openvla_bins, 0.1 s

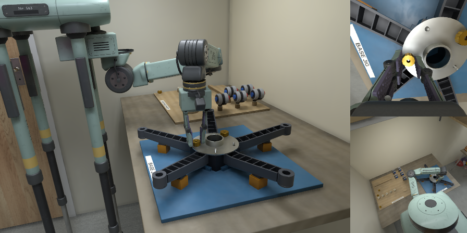R 62 62 760, 5 94 35, 99 -9 9, 25. Base. Camera 419, -6 -94 -35

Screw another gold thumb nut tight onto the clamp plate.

128 128 129 129 128 128 74 128 128 128
